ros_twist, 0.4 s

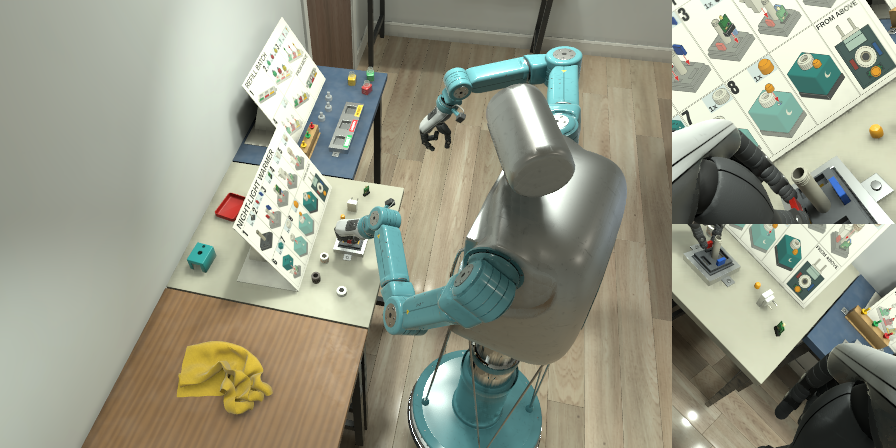R 370 -364 201, -33 -10 -94, 89 31 -34, 17, tips 15 24 124, 15 69 126, 6 44 74. L 497 -21 54, 11 -18 -98, -96 -28 -6, 3, tips 15 -34 124, 15 -60 126, 7 -44 64. Base. Camera -59 880 1419, 35 -53 -77, -87 -50 -6

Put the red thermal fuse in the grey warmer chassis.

right_twist: {linear: {x: 0.000, y: 0.000, z: 0.000}, angular: {x: 0.00, y: 0.00, z: 0.00}}
right_gripper: {position: 0.017}
right_thumb: {thumb_x: 0.000, thumb_y: 0.000, thumb_z: 0.000}
right_index: {index_x: 0.000, index_y: 0.000, index_z: 0.000}
right_middle: {middle_x: 0.000, middle_y: 0.000, middle_z: 0.000}
left_twist: {linear: {x: -0.001, y: -0.001, z: -0.007}, angular: {x: -0.02, y: -0.02, z: 0.00}}
left_gripper: {position: 0.000}
left_thumb: {thumb_x: 0.000, thumb_y: 0.000, thumb_z: 0.000}
left_index: {index_x: 0.000, index_y: 0.000, index_z: 0.000}
left_middle: {middle_x: 0.000, middle_y: 0.000, middle_z: 0.000}
cmd_vel: {linear: {x: 0.000, y: 0.000}, angular: {z: 0.000}}
